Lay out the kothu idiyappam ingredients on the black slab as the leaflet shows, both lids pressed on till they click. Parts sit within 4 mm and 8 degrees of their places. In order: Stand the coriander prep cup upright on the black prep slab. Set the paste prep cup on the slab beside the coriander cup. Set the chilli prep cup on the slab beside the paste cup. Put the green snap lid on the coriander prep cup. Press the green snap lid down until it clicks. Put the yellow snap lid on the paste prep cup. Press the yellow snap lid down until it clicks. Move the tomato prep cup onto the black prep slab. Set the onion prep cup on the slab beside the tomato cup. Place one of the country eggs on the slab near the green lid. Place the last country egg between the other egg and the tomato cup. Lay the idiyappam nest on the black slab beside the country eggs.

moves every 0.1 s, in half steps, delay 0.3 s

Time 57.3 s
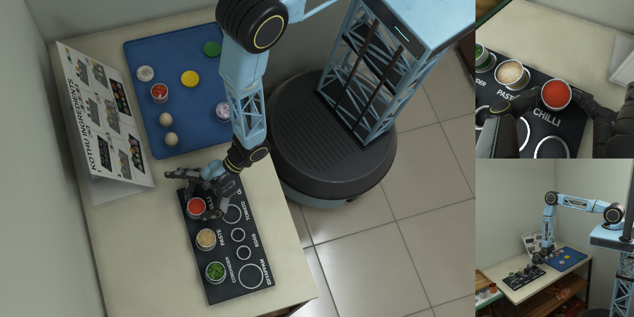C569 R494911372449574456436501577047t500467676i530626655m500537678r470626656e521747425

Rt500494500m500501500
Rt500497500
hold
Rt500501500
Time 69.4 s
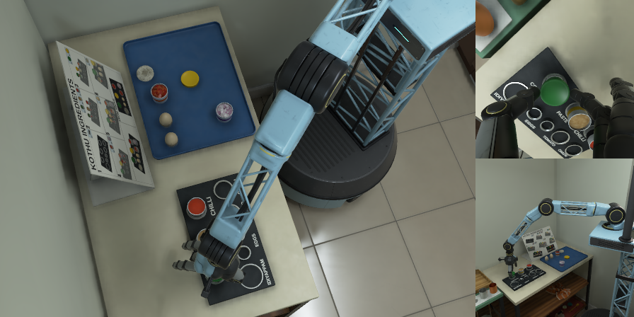C569 R508905324499600497408500539057t500460676i530607670m500540678r470606670e552754395

Rt500494500m500504500
Rt500496500i500504497m500503500r500504497
Ri500511493r500511493
R500496500i500514490r500513491
R500490500i500512491r500511492
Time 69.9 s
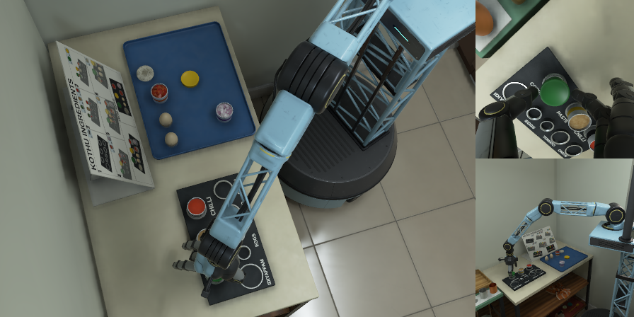C569 R508905324499600497408500539065t500455676i530607670m500543678r470606670e552754395

R500484500r500509493
R500484500i500505496
R500488500i500505496r500505496
R500494500i500504496
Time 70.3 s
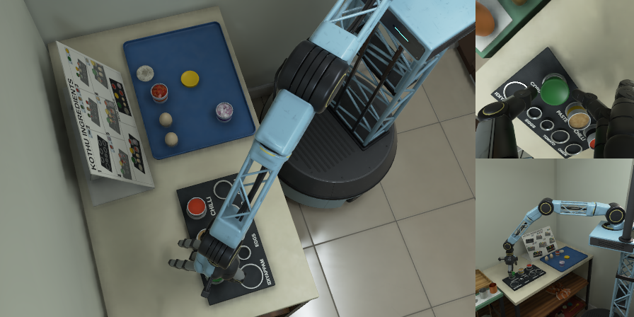C569 R508904324498600497408500539066t500455676i530619662m500544678r470619662e552753395

hold
Ri500503497
hold
Rt500504500i500504496m500497500
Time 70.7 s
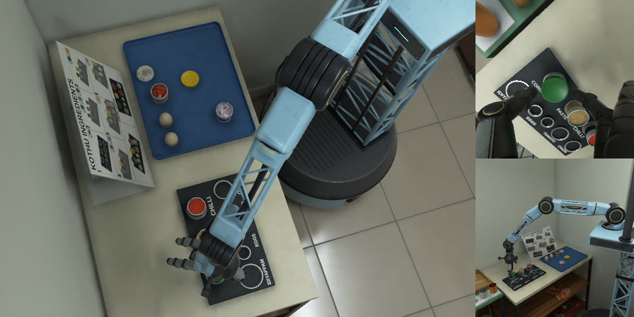C569 R508902324498600497408500539066t500455676i530622659m500544678r470624657e552751395

Rt500507500m500493500
Rt500510500m500490500
Rt500512500m500488500
R500500500t500504499i500504497m500495499r500499501
Rt500512497i500501499m500484496r500495505
Rt500502500i500504496m500499500r500501500
